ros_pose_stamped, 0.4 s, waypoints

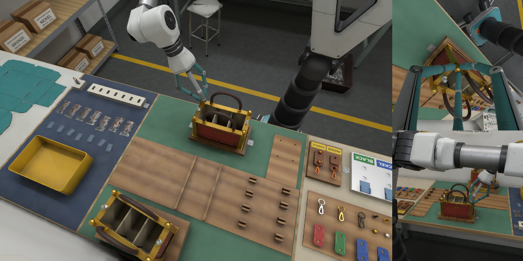R 334 -328 137, -6 41 -91, -37 84 40, 11, tips 0 -11 198, 10 5 199, -10 8 199. Base. Camera 773 -84 740, -44 -28 -86, -49 87 -4
pose: {position: {x: 0.3345, y: -0.3276, z: 0.1368}, orientation: {x: -0.192, y: 0.959, z: 0.209, w: 0.011}}
gripper: {position: 0.0108}
thumb: {thumb_x: 0.0000, thumb_y: -0.0114, thumb_z: 0.1984}
index: {index_x: 0.0104, index_y: 0.0053, index_z: 0.1988}
middle: {middle_x: -0.0097, middle_y: 0.0076, middle_z: 0.1992}
base: {forward: 0.0000, left: 0.0000, turn_left: 0.000}

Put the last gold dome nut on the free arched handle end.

pose: {position: {x: 0.3345, y: -0.3275, z: 0.1363}, orientation: {x: 0.317, y: 0.925, z: 0.186, w: -0.096}}
gripper: {position: 0.0000}
thumb: {thumb_x: 0.0000, thumb_y: -0.0055, thumb_z: 0.1966}
index: {index_x: 0.0011, index_y: 0.0024, index_z: 0.1957}
middle: {middle_x: -0.0024, middle_y: -0.0014, middle_z: 0.1950}
base: {forward: 0.0000, left: -0.0001, turn_left: 0.000}
